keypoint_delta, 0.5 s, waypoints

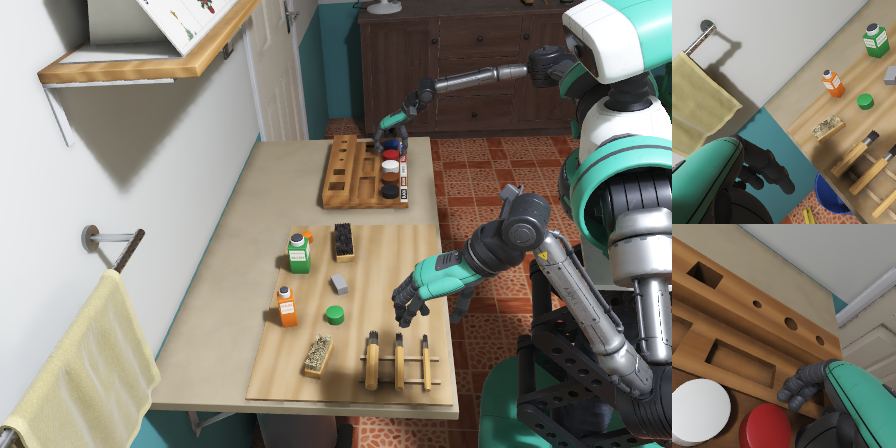R 113 805 1520, 1 100 0, -94 1 35, 61, tips 14 8 125, 23 86 125, 6 84 125, -10 41 63, -22 40 55. L 108 594 587, 0 100 1, 96 0 -28, 41, tips 16 -22 124, 21 -67 125, 4 -90 125, -12 -91 122, -27 -92 108. Base. Camera 857, -5 58 81, 100 8 0

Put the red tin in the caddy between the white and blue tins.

R529485554508494494517504490t501501500i500498500m500500500r500500502l500500503 L500500500496500501505500499t500500500i500500500m500500500r500500500l500500500 B500500500
